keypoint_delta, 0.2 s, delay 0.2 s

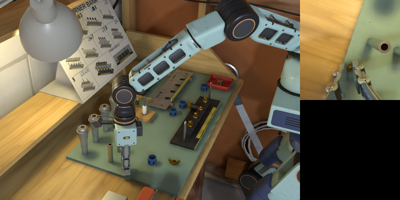R -63 802 883, 0 100 -1, -16 1 99, 12. Base. Camera 835, 1 53 85, 100 -2 0

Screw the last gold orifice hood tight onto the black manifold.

R504475503498500514501500490 B500500500
